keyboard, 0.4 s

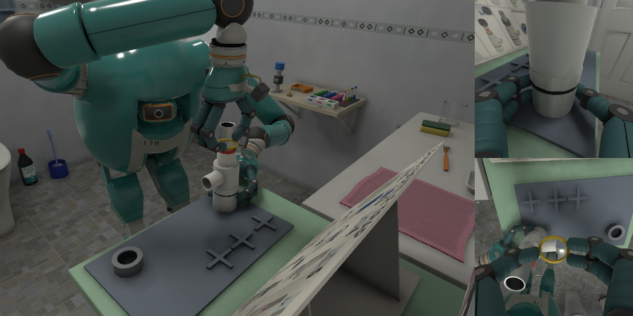R -9 252 523, 1 100 2, -66 2 -75, 32, tips 0 -26 130, 12 23 130, -12 23 130. L -7 422 611, -33 20 -92, -94 -1 33, 50, tips 0 34 145, 12 -33 146, -12 -34 146. Camera 1254, 2 47 88, 100 -4 0

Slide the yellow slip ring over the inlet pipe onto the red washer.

R> r19 w70 x15 L> x15
